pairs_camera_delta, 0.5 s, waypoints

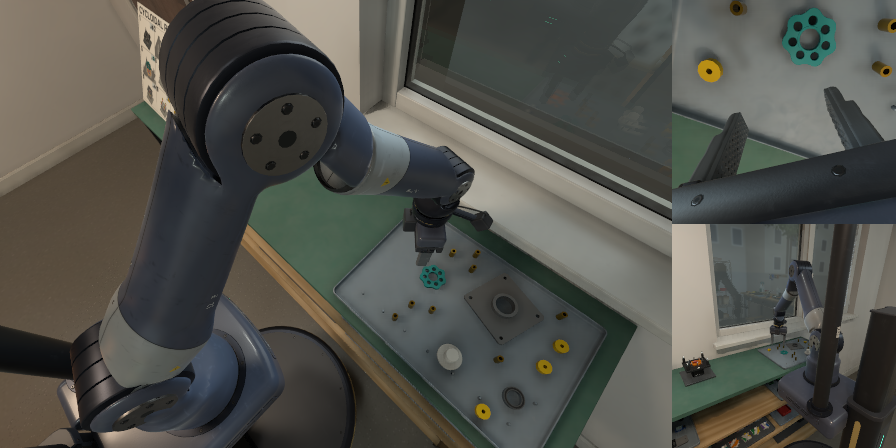R 178 42 661, 8 51 86, -8 86 -50, 69. Base. Camera 691, -7 -51 -86

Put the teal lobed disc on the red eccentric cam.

position x=+39 y=+51 z=+0 rotation rx=-0.1 ry=-0.2 rz=+0.2 | base forward=+0 left=+0 turn_left=+0.0
